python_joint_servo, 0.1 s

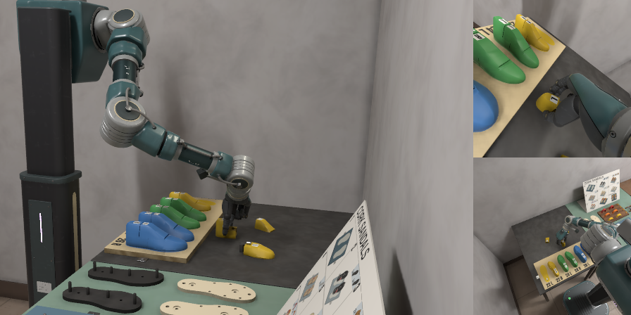R joints -48 13 58 82 90 -70 -85, 28 -479 29, -3 15 -99, 99 13 -1, 30, tips 15 23 124, 23 67 125, 7 69 125, -10 40 62, -21 39 56. Torso joints 813. Base. Camera -1208 -785 511, 95 22 -21, 23 -97 4
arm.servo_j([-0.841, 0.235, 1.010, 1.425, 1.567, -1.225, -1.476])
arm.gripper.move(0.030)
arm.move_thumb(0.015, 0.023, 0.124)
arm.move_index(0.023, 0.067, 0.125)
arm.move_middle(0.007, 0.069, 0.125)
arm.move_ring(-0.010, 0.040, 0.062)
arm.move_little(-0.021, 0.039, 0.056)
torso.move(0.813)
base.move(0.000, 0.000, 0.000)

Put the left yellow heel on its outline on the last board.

arm.servo_j([-0.891, 0.224, 1.039, 1.526, 1.579, -1.246, -1.406])
arm.gripper.move(0.015)
arm.move_thumb(0.017, 0.048, 0.116)
arm.move_index(0.022, 0.053, 0.122)
arm.move_middle(0.006, 0.057, 0.121)
arm.move_ring(-0.010, 0.040, 0.059)
arm.move_little(-0.020, 0.039, 0.055)
